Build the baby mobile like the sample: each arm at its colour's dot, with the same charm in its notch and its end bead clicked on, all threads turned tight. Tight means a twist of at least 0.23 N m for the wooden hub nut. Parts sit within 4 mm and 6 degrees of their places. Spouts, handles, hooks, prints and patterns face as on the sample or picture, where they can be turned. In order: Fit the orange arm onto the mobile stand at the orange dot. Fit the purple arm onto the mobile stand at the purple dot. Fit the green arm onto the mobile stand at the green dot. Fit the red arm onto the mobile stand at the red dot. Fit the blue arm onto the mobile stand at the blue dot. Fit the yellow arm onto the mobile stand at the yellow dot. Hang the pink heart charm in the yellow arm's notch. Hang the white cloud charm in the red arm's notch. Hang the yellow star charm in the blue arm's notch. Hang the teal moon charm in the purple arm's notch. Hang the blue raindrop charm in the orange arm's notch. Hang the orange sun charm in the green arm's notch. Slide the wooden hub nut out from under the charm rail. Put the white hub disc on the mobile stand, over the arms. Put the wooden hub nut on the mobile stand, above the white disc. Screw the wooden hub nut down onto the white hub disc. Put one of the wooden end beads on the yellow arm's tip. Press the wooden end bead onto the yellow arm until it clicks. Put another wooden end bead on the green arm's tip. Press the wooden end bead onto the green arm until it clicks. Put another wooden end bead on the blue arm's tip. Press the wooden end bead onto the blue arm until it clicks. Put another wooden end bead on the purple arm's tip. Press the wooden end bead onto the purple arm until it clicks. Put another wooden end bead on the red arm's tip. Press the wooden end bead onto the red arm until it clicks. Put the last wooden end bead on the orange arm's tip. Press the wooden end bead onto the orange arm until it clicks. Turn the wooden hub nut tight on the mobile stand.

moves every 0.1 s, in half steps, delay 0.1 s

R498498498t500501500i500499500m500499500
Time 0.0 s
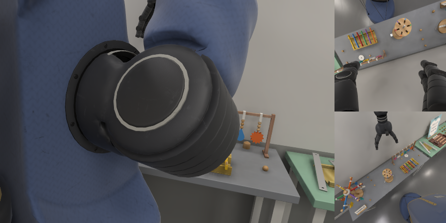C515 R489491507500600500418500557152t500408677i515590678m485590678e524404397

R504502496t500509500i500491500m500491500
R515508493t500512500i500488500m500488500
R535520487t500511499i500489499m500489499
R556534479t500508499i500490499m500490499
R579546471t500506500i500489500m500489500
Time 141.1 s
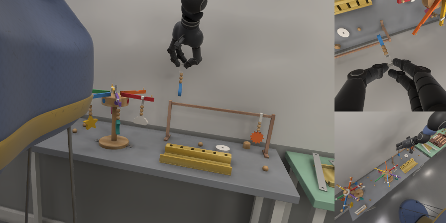C515 R512514492504573568417465544003t500484676i515515679m485505676e602436383

R439472515498530498500
R439474515498530498500
R436476521498528498500e399422624
R433478528496524498500e390402609
R431480534496522498500e381394596
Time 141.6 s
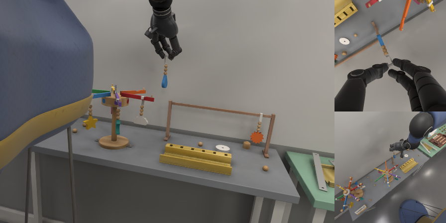C515 R498508496519573565429465561003t500484676i515515679m485505676e584422411

R428486538498520498500e380408584
R424492542500518500500e377424576
R422502541500518500500e375446574
R421518537498520500500e369466575
R421540531498520500500e365480573
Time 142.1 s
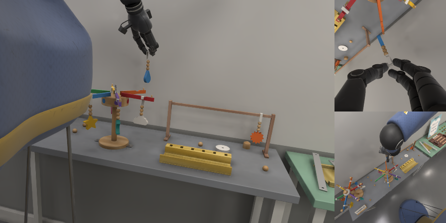C515 R477508508532574559442466574003t500484676i515515679m485505676e543397438

R434566520500518500500e364476561
R451586506500514500500e367472547
R473594492500508500500e381470532
R491588485500504500500e414490525
R499570484e460518521
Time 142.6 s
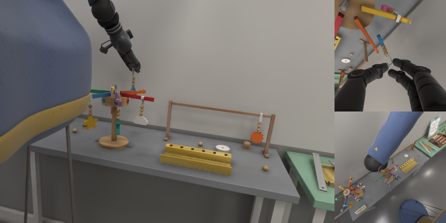C515 R467530510539574555451466580003t500484676i515515679m485505676e509390450

R503552486e492532517
R503530490
R503514492
R499504494
hold
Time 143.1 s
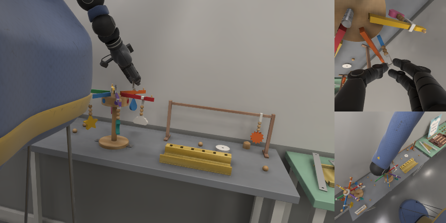C515 R468538508538574555451466580003t500484676i515515679m485505676e507394452

R496498498
R498498498
hold
hold
hold
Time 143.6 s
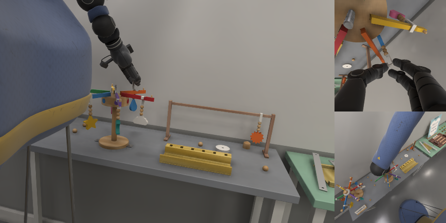C515 R468539507538574555451466580003t500484676i515515679m485505676e507395452

R498500496500502502500
R501506494502504502500
R505510492502504502500
R507514489504502502500
R509514487504502502500
R509514487502502502500
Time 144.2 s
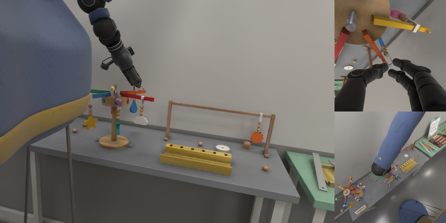C515 R470542506538574555454463581003t500484676i515515679m485505676e509398453

R507510489
R505508490
R503508492
R503508494
R500510496
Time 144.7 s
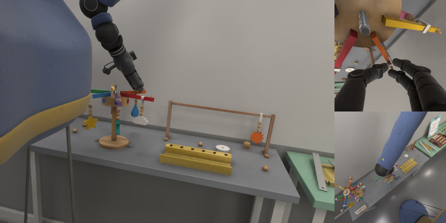C515 R472545504538574555454463581003t500484676i515515679m485505676e510400454

R498510496t500505498i500490496
R496506498
R496502498
hold
hold
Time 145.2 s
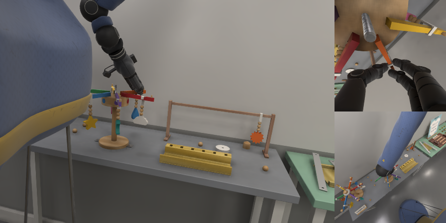C515 R472547503538574555455463581003t500484676i515514678m485505676e510402454

hold
Rt500503499i500495498
Rt500501500i500499500
Rt500498500i500502500m500502500
Rt500497500i500503500m500503500
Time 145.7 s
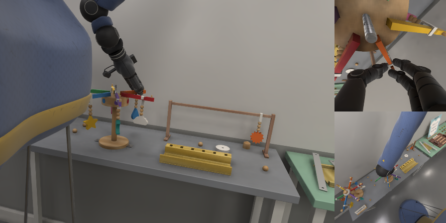C515 R472547503538574555454463581004t500484676i515515679m485505676e510402454

Rt500496499i500503499m500505500
Rt500493500i500507500m500513501
Rt500495501i500506500m500513502
Ri500504500m500511502
hold
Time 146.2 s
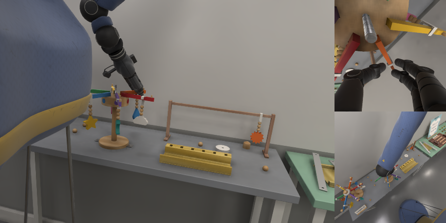C515 R472547503538574555454463581021t500476677i515522678m485518677e510402454

Rm500503501
R498494500
R498490500e498494498
R504482498500498500500m500501500
R516472495500490500500
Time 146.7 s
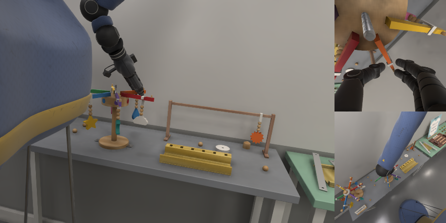C515 R472547503538574555455463581024t500476677i515523678m485522678e510400454

R539472491500482500500e565470463
R557474491500474498500e595464448
R567478490500468498500e630478433
R567484490500468500500e649496423
R563490489500470500500e652510417
